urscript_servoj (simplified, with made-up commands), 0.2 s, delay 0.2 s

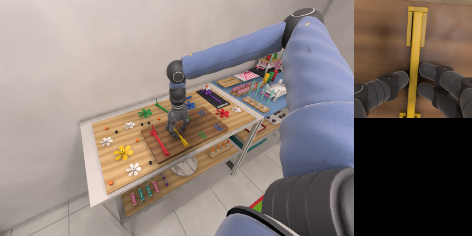R joints 111 51 -123 122 -70 3 64, 630 -315 51, -1 -1 -100, -5 100 -1, 13, tips 0 -18 177, 15 18 178, -15 18 178. Torso joints 632. Base. Head -28 41. Camera 130 -46 659, 66 -35 -66, -47 -89 0
servoj([1.9435, 0.8966, -2.1472, 2.1246, -1.2299, 0.0484, 1.1191])
rq_move(233)
set_thumb([0.000, -0.018, 0.177])
set_index([0.015, 0.018, 0.178])
set_middle([-0.015, 0.018, 0.178])
set_torso([0.632])
set_base([0.000, 0.000, 0.0000])
set_head([-0.4840, 0.7181])

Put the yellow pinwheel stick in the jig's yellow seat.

servoj([1.9535, 0.8983, -2.1406, 2.1277, -1.2392, 0.0598, 1.1213])
rq_move(217)
set_thumb([0.000, -0.022, 0.176])
set_index([0.015, 0.023, 0.178])
set_middle([-0.015, 0.022, 0.178])
set_base([0.000, 0.000, -0.0005])
